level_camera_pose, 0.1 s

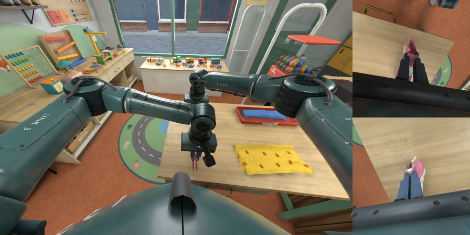R 92 423 450, 0 100 0, 100 0 -7, 2. L 72 426 223, 0 100 -1, -100 0 7, 9. Base. Head 2 44. Camera 1370, 0 69 72, 100 0 0
R523606362500600500600500493002 L518606306500600499400500507009 B500500500 E500500

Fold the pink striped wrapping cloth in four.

R517606363500600500600500494000 L513607306500600499400500507005
